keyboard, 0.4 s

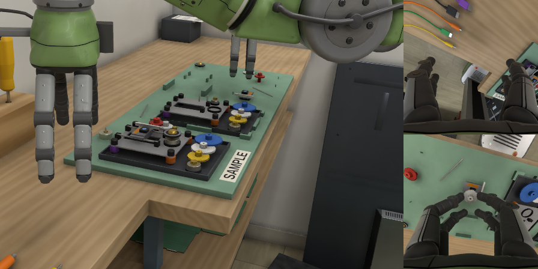R 109 298 1070, 0 100 1, -6 1 -100, 20, tips 18 -18 147, 18 18 146, -18 15 145, -18 -14 146. L -136 231 499, 0 100 0, -15 0 99, 126, tips 18 74 147, 18 -74 147, -18 -74 147, -18 74 147. Base. Camera 374, 2 40 92, 100 -6 0

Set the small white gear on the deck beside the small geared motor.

R> a45 r1 s47 e16 x15
